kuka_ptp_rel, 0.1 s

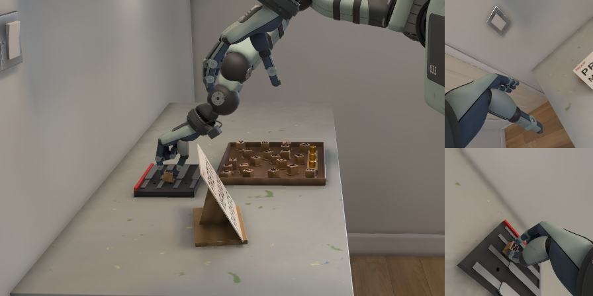R joints 109 28 30 86 24 24 -20, 636 -265 45, 16 -3 -99, 97 -20 16, 7, tips 13 27 104, 13 54 105, 6 38 53, -9 36 47. L joints 157 33 38 109 51 -14 -21, 521 213 328, 0 0 -100, -100 0 0, 81, tips 13 10 103, 18 -89 104, 3 -89 105, -11 -90 102. Torso joints 725. Base. Camera 642 1304 540, -8 -96 -28, -100 9 -4

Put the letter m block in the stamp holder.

R: PTP_REL {A1 -0.31, A2 -0.12, A3 -0.01, A4 -0.31, A5 -0.16, A6 -0.01, A7 -0.03}
R: GRIP(0.0)
